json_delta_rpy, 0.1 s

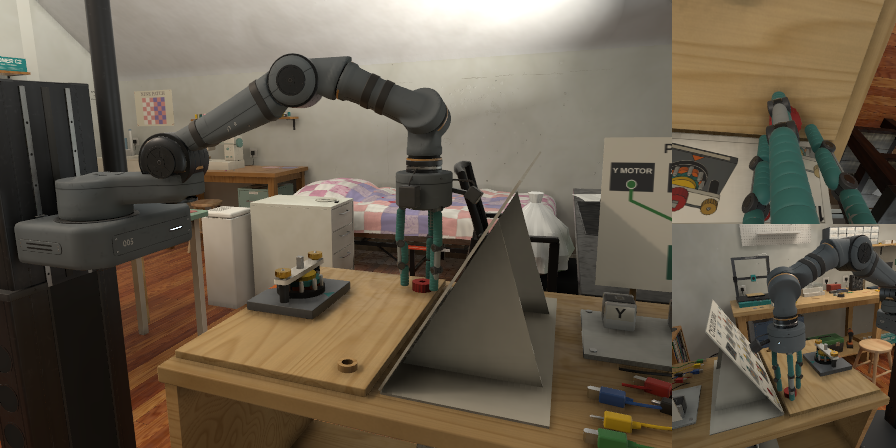R 667 180 35, 0 0 -100, -77 63 0, 51. Base. Camera 891 -716 330, -40 90 -20, 92 40 -2

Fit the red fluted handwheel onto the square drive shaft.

{"arm": {"position": {"x": -0.1, "y": 0.0, "z": -1.5}}}
